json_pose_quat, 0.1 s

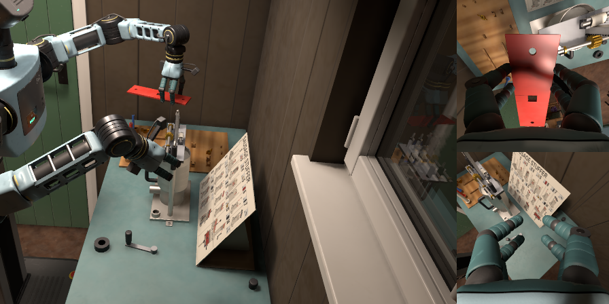R 534 -290 1219, 46 54 -71, 76 -65 0, 28, tips 19 -22 131, 19 22 131, -19 22 131, -19 -23 131. L 517 215 1146, -1 -5 -100, -29 -96 6, 59, tips 19 37 130, 19 -38 131, -19 -38 131, -19 37 131. Base. Camera 571 -1144 1870, 11 82 -57, 99 -4 13
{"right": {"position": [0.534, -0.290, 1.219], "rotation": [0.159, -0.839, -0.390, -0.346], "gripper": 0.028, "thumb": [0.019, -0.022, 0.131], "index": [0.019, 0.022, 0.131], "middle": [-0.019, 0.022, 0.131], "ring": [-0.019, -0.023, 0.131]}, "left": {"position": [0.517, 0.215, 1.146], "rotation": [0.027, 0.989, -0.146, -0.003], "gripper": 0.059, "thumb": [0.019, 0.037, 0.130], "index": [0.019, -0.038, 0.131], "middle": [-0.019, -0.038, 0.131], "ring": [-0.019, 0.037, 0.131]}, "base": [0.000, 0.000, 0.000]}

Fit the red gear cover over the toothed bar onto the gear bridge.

{"right": {"rotation": [0.159, -0.838, -0.390, -0.346], "gripper": 0.029, "middle": [-0.019, 0.023, 0.131]}, "left": {"position": [0.524, 0.158, 1.190], "rotation": [0.022, 0.939, -0.344, -0.001], "gripper": 0.044, "thumb": [0.019, 0.002, 0.119], "index": [0.019, 0.015, 0.107], "middle": [-0.019, 0.015, 0.108], "ring": [-0.019, -0.014, 0.107]}}
